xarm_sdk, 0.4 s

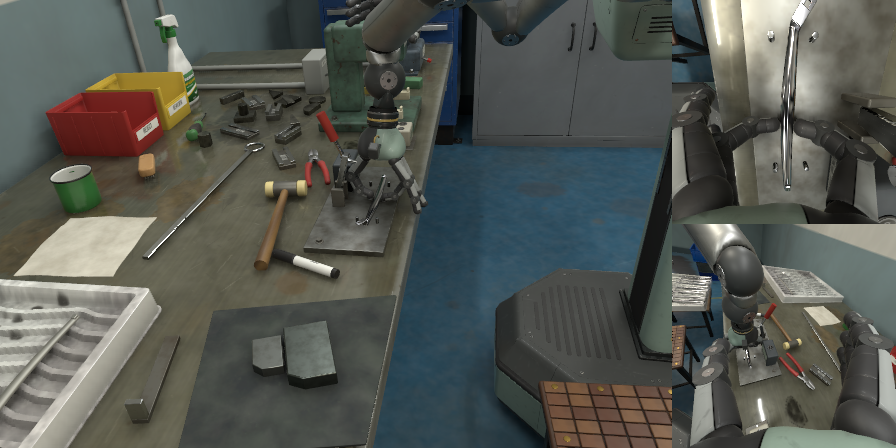R 542 14 300, 40 88 -26, 90 -32 30, 126, tips 0 -75 145, 23 74 147, 0 74 147, -23 74 147. L 527 238 14, 6 24 -97, 100 -8 4, 14, tips 0 20 129, 23 -82 143, 0 -12 131, -23 -86 142. Camera 341 1157 559, 25 -81 -53, -97 -23 -10
right.set_servo_cartesian([542.3, 14.4, 300.0, 131.6, -66.6, 116.2])
right.set_gripper_position(850)
right.move_thumb(0.0, -75.3, 145.1)
right.move_index(23.0, 73.6, 146.7)
right.move_middle(0.0, 73.6, 146.7)
right.move_ring(-23.0, 73.6, 146.7)
left.set_servo_cartesian([527.3, 238.3, 14.1, 177.6, -14.4, 86.1])
left.set_gripper_position(94)
left.move_thumb(0.0, 19.5, 128.8)
left.move_index(23.0, -81.8, 142.8)
left.move_middle(0.0, -12.2, 131.1)
left.move_ring(-23.0, -85.5, 142.2)

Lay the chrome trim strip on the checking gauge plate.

right.set_servo_cartesian([542.3, 14.4, 300.0, 131.5, -66.6, 116.3])
left.set_servo_cartesian([527.0, 237.6, 17.3, 177.2, -14.2, 86.2])
left.set_gripper_position(102)
left.move_thumb(0.0, 18.9, 128.8)
left.move_index(23.0, -81.9, 142.7)
left.move_middle(0.0, -14.0, 131.3)
left.move_ring(-23.0, -87.7, 140.7)
